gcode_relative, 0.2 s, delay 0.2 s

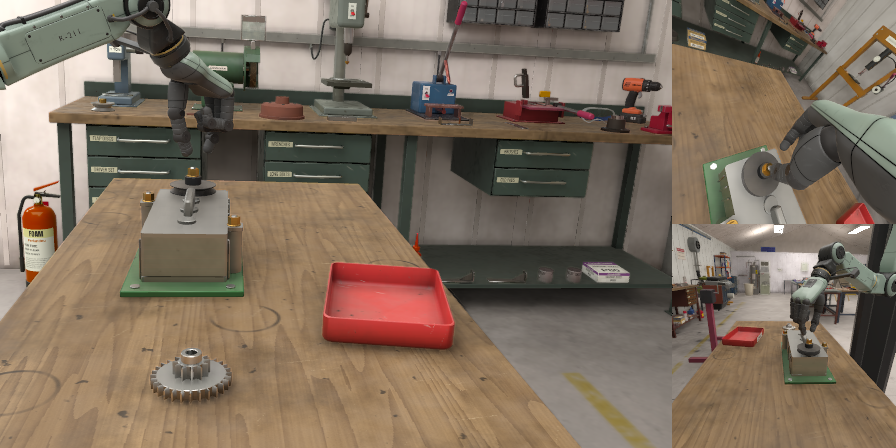R 488 -350 171, 0 0 -100, 85 -52 0, 14, tips 19 33 149, 20 79 150, 8 53 89, -13 48 80. Base. Camera -639 -775 364, 95 15 -26, 17 -98 6

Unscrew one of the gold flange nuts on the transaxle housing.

G91 G1 X-0.7 Y0.2 Z-0.6 A0.1 B0.0 C-8.0 S13.4
